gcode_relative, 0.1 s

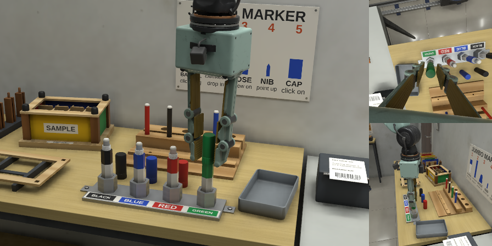R 751 -416 127, 0 0 -100, 30 96 0, 40. Camera -163 -594 508, 92 23 -33, 25 -97 2

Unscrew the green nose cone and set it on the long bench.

G91 G1 X0.0 Y0.1 Z0.0 A0.0 B0.0 C-0.1 S0.4
